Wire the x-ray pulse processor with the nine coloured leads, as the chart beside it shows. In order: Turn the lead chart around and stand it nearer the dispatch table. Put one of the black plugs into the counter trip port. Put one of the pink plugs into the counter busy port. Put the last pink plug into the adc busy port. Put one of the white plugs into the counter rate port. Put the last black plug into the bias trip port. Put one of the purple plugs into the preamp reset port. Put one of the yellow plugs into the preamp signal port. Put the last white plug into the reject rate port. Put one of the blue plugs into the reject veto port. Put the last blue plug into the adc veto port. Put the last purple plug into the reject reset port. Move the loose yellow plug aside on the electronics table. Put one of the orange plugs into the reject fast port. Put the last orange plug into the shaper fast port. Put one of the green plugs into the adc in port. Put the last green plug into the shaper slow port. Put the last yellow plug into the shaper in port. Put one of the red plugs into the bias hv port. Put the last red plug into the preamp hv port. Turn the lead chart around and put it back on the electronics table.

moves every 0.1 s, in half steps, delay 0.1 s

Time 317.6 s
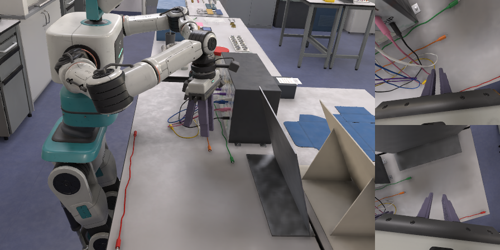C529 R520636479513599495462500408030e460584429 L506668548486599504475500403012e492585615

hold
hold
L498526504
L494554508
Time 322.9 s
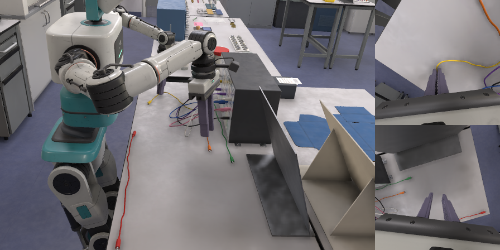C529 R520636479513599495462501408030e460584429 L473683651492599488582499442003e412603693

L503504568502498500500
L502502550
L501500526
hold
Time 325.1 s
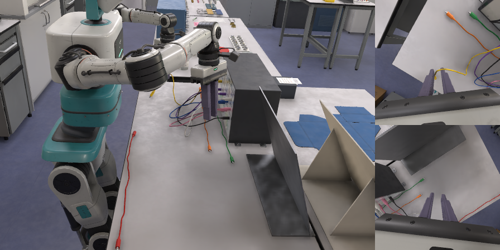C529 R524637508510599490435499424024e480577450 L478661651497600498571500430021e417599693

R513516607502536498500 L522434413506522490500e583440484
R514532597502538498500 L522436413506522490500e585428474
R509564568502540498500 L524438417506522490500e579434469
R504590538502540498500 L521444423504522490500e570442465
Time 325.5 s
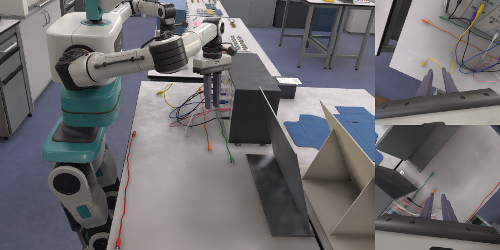C529 R527640532507599488417499445024e491575471 L483647633505600505558501419030e435587690

R503600514502536498500 L517454439502516492500
R502594502502528500500 L510468456500510496500
R500576498500518500500 L505486478500506498500
R502554496500508498500 L502496494
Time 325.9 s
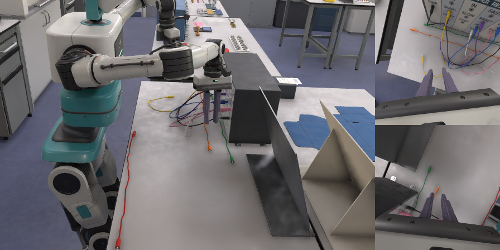C529 R527661537504599487405499469024e495584478 L486636619512599507547501412030e447576682

R500526498
R500508496 L500500500
hold
R500500500
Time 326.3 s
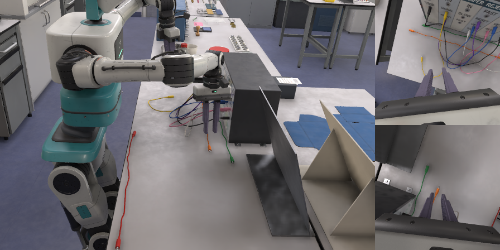C529 R528668536504599486404500473024e496587477 L487636618512599507546500411030e448576682

R500502500
R500524498
R500548496
R500562494
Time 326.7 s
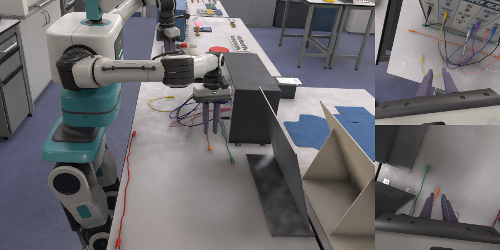C529 R528670536504599486404500472024e496588477 L487636618512599507546500411030e448576682

R500564494
R500552494500498500500
R502536496
R502518498
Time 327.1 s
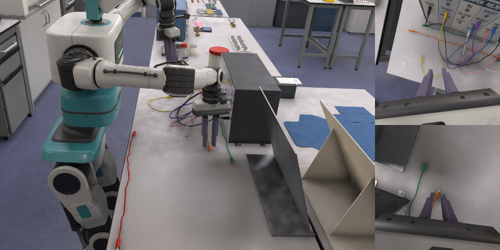C529 R528683535504599486404500472024e497595478 L487636618512599507546500411030e448576682

R500506500
hold
R500502500500500500476
hold
hold
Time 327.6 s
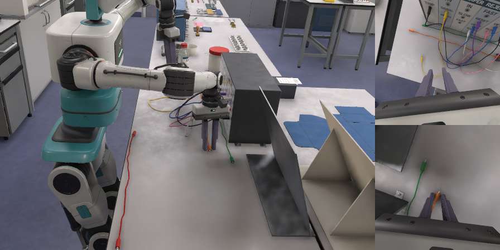C529 R528686534504599486404500472024e497596478 L487636618512599507546500411030e448576682

hold
hold
hold
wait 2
R498472502
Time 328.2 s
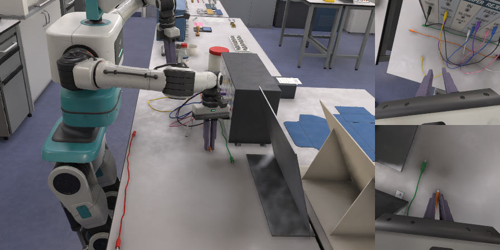C529 R528686535504599486404500472011e497596478 L487636618512599507546500411030e448576682

R498438506
R500408506
R500392502
R498384500e488438495
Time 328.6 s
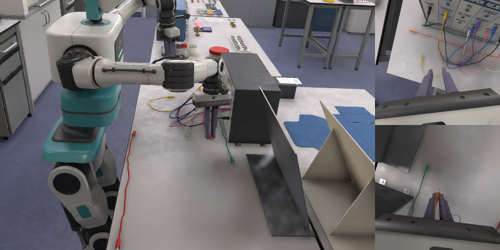C529 R528670535504599487404500472011e496590477 L487636618512599507546500411030e448576682

R498382498
R499384488
R499392472
R499414438
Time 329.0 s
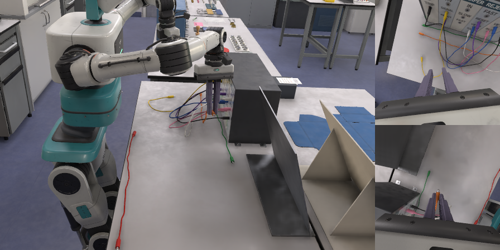C529 R527645534504599487404500471011e493578475 L487636618512599507546500411030e448576682

R496440408
R495458392
R495468386e453496418
R495472386e449498422
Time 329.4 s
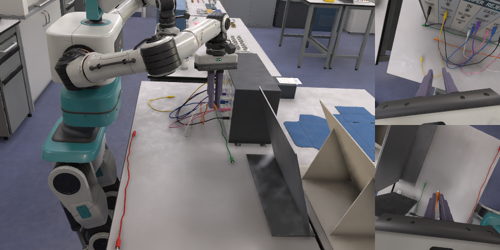C529 R527632513505599487404501472011e486573460 L487636618512599507546500411030e448576682

R493474384e447504428
R495474384e447510434
R495472386e448512442
R495472386e448510448
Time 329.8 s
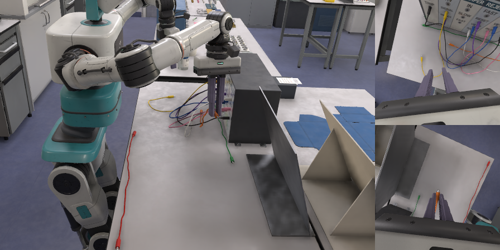C529 R525626487504599487404500471011e474574444 L487636618512599507546500411030e448576682

R495472386e448502456
R495472384e446498462
R495472384e453504468
R495472386e463510474
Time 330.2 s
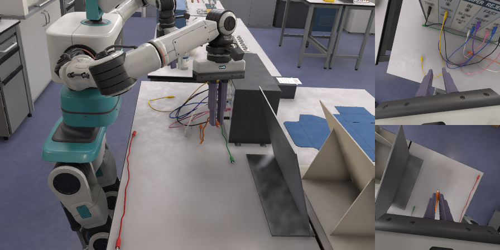C529 R524619461504599487404500472011e462575433 L487636618512599507546500411030e448576682

R497472386e473510481
R497474392e477506485
R496474400
R497480420
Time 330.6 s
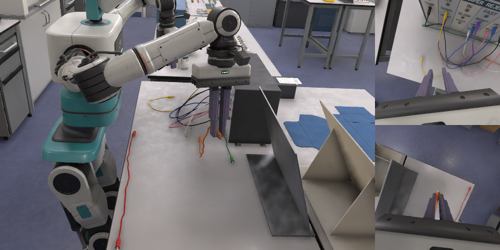C529 R523613437504599487404500472011e454577428 L487636618512599507546500411030e448576682

R496486448
R480496491500492498500
R466504535500482496500
R475510577500476496500
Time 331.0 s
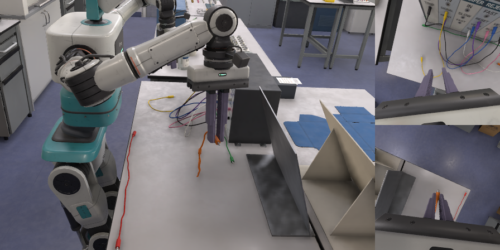C529 R520612429506599487405501467011e451578426 L487636618512599507546500411030e448576682

R493516610504474496500
R507520626504474496500e514490509
R509520628504474498500e521480515
R509518628506474496500
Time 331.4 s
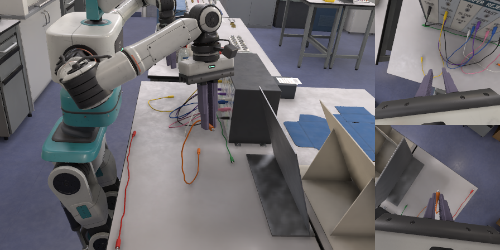C529 R518615453512599489414505450011e450579425 L487636618512599507546500411030e448576682

R509520628506474496500
R510522631506474496500
R510522631506472496500e547478536
R510520631506472496500e548476542
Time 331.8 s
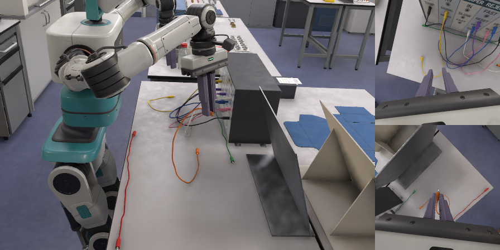C529 R520619481516599495426509434011e458575431 L487636618512599507546500411030e448576682

R508520630506474496500e554478548
R510520631506474496500e556482554
R510520631508472496500e559492561
R510520631508472498500
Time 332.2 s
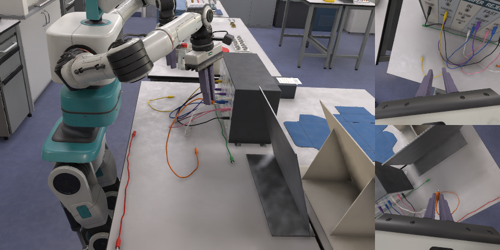C529 R522624508519598501441513420011e470570442 L487636618512599507546500411030e448576682

R510520631508472498500
R510520631506472496500
R510520631506474496500
R508520632508474498500
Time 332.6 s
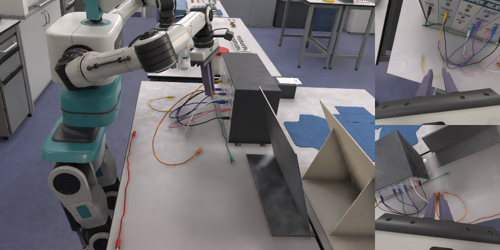C529 R524628536520598509459517410011e483570458 L487636618512599507546500411030e448576682

R510520633508472498500e538506590
R510522631508472496500e532508593
R510522631508474496500e528514597
R510520631508474498500
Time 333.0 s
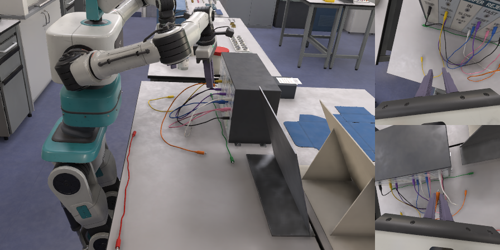C529 R526632564518597517479521405011e492571478 L487636618512599507546500411030e448576682

R513522629508472498500
R525530611508472498500
R540538588508476498500
R544544550506484498500
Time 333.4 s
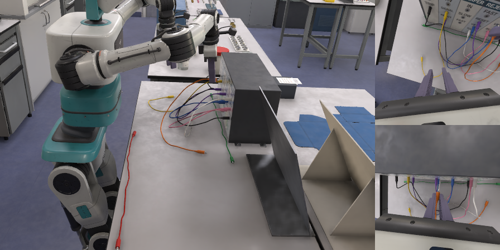C529 R531638589514596525499525403010e496577500 L487636618512599507546500411030e448576682

R537542520504492498500
R522526505
hold
hold
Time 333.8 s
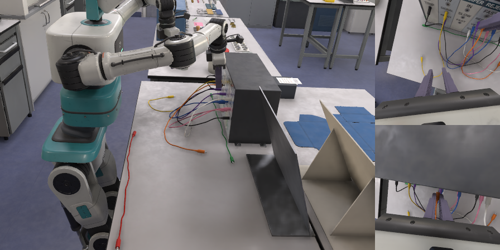C529 R537645594513595528504528404010e497584507 L487636618512599507546500411030e448576682

hold
hold
R506500500
R512500503
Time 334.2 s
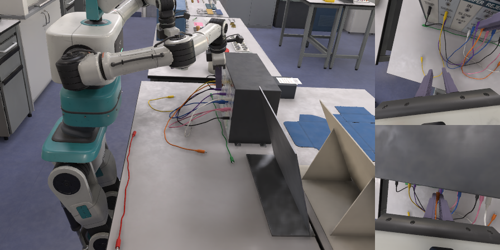C529 R537645594513595528504528404010e497584507 L487636618512599507546500411030e448576682

R516500503
R518500503
R522500501
R528500501
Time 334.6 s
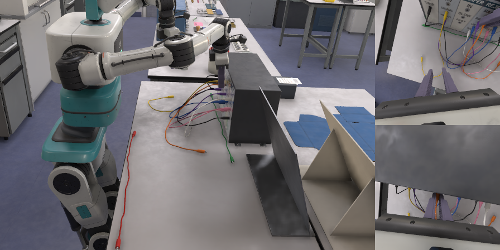C529 R540645594512595528504527404011e496585509 L486636618512599507546500411030e448576682

R530500501
R528500501
R516500501
R508500500
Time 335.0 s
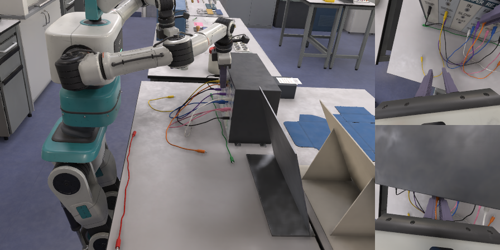C529 R541645594510596527504527404010e496586512 L486636618512599507546500411030e448576682

R502500500
R496500500
hold
R496500500
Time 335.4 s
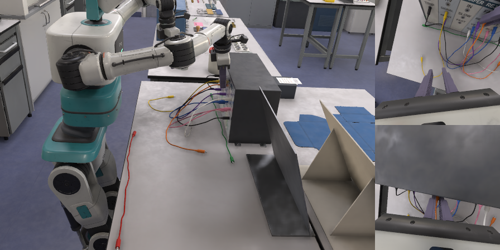C529 R541645594513595528504528404011e496585509 L487636618512599507546500411030e448576682

hold
hold
R496500500500500502510
hold
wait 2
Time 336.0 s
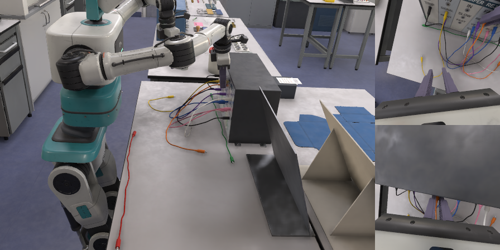C529 R541645594513595528504528404011e496585509 L487636618512599507546500411030e448576682

hold
hold
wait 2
R486474493
R473450479498502500500
